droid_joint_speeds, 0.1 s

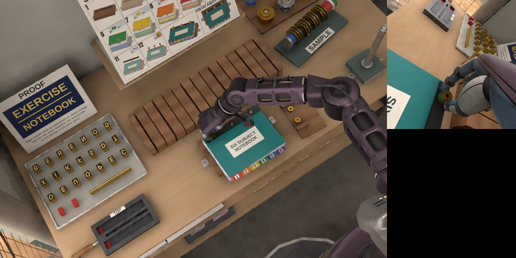R joints 78 25 -96 66 109 -45 -43, 581 -28 87, 0 -1 -100, 31 95 -1, 0, tips 5 30 104, 21 48 105, 5 38 59, -9 35 52, -18 34 47. Torso joints 688. Base. Camera 140 264 1413, 34 -18 -92, -64 -76 -9

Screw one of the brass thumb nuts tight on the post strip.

[0.00, 0.00, 0.00, 0.00, 0.00, 0.00, 0.00, 1.00, 0.008, 0.006, -0.011, -0.011, 0.003, -0.006, 0.000, 0.000, 0.000, 0.000, 0.000, 0.000, 0.000, 0.000, 0.000, 0.000, 0.000, 0.000, 0.00]
